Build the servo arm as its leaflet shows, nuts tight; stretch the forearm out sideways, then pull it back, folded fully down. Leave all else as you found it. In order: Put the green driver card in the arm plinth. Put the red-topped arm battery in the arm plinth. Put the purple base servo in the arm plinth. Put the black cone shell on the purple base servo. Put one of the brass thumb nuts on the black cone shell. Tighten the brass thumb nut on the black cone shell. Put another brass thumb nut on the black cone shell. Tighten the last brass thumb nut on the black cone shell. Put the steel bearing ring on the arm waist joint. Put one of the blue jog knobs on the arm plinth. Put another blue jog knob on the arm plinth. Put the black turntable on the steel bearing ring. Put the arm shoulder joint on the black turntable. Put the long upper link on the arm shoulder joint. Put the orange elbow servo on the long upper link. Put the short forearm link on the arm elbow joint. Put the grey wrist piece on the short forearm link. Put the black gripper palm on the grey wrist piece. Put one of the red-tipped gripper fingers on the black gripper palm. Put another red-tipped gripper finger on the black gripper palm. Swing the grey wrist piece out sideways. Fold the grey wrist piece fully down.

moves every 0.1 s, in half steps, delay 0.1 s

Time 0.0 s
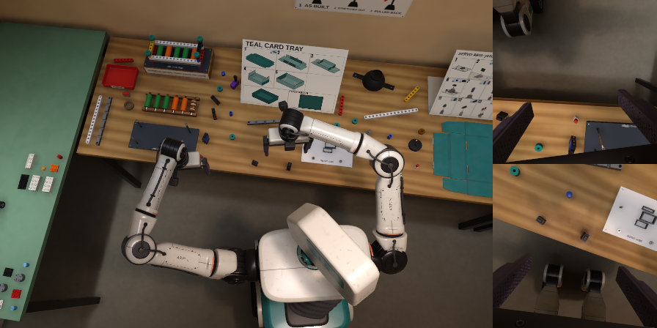C572 R522821364500600500600500506128e591765336 L434831348500600500400500494128e412769276

hold
R500496500 L500496500
R500488500e500488500 L500488500e500488500
R500476500e500474500 L500476500e500476500
R500466500e500464500 L500466500e500466500
R500458500e500460500 L500458500e500460500
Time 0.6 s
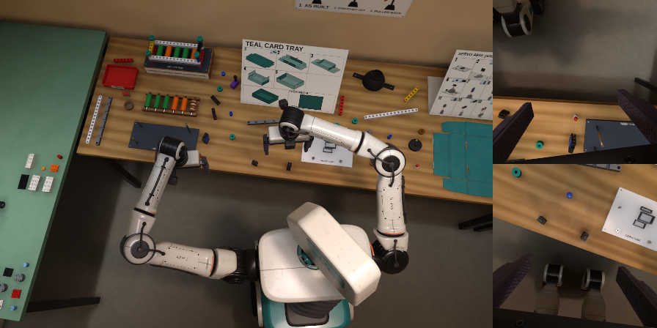C572 R522817364500600500600500506128e591762336 L434827348500600500400500494128e412766276

R500450500e498456499 L500450500e503454500
R500450500e498458499 L500450500e503454500
R500456500e500460500 L500456500e500458500
R500462500e500460500 L500460500e500460500
R500464500e500460500 L500464500e500462500
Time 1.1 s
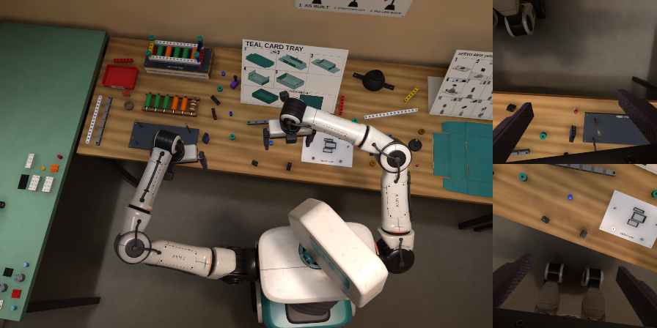C572 R522804364500600500600500506128e591751335 L434814348500600500400500494128e412754276

R500462500e500460500 L500462500e500462500
R500460500e500460500 L500460500e500460500
R500458500e500460500 L500460500e500460500
R500462500e502462501 L500462500e500462500
R500464500e500462500 L500464500e500462500
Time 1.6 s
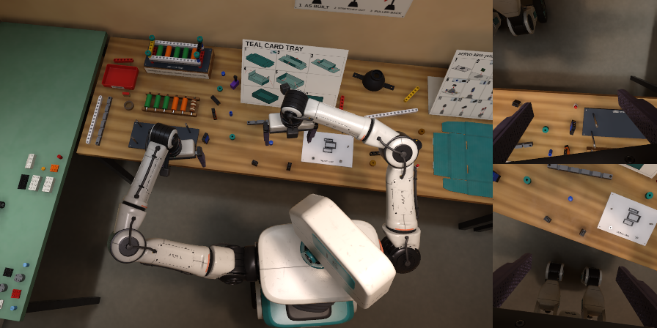C572 R523793364500600500600500506128e591740335 L434803348500600500400500494128e412743276

R500464500e500462500 L500464500e500462500
R500460500e500462500 L500460500e500462500
R500460500e500462500 L500460500e500462500
R500462500e500462500 L500462500e500462500
R500464500e500462500 L500464500e500462500
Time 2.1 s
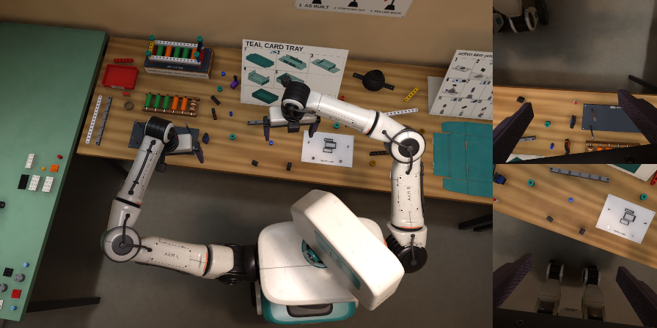C572 R523781364500600500600500506128e591727335 L434791348500600500400500494128e412730276

R500468500e502464501 L500468500e498464499
R500476500e502466504 L500476500e497466500
R500488500e502480504 L500488500e497480500
hold
L500500500
